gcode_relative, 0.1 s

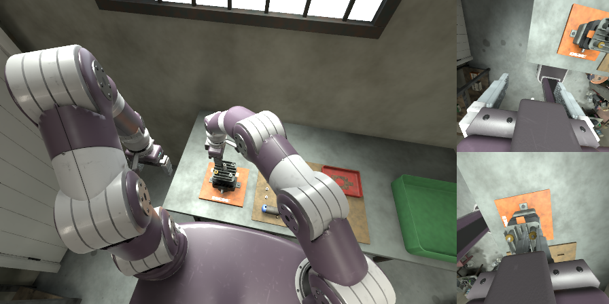R 447 149 974, 0 0 -100, 100 0 0, 16. L 300 333 1084, -1 0 -100, 0 -100 0, 94. Base. Camera 11 17 1721, 54 11 -84, 21 -98 0

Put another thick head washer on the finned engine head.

T1 G91 G1 X0.1 Y-0.1 Z-2.0 A0.0 B0.0 C0.0 S0.0
